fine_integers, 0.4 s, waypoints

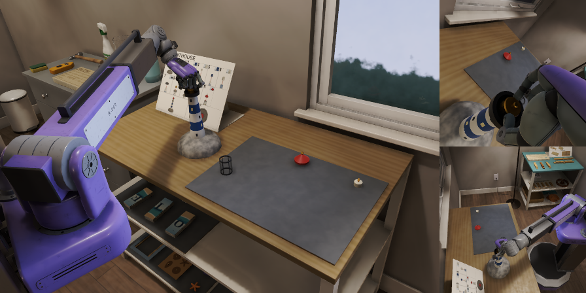R 594 354 1047, 0 0 -100, 46 -89 0, 8, tips 18 27 105, 18 67 105, 7 32 70, -8 28 65, -17 31 57. Camera 23 -703 1565, 45 71 -54, 81 -58 -9
59356,35358,104749,-30530,-7391,-64,780,1777,2688,10478,1754,6743,10509,690,3193,7018,-786,2782,6502,-1734,3077,5725

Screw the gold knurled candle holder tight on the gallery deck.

59464,35256,104707,-28384,-13474,-34,1271,1774,2189,10466,1752,7138,10510,688,3148,7004,-791,2743,6454,-1632,3068,5825
